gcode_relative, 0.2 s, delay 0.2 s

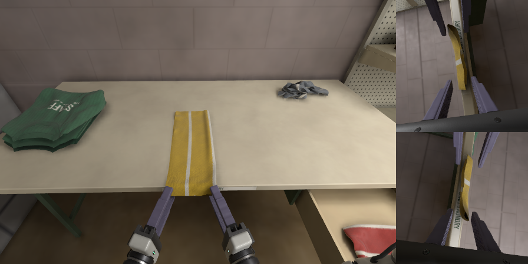R 484 -50 812, 94 33 8, -9 0 100, 44. L 481 88 812, 95 -30 9, 9 0 -100, 44. Base. Head 0 40. Camera 155 0 1336, 77 0 -64, 0 -100 0

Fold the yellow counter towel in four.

T2 G91 G1 X0.5 Y-0.2 Z-0.1
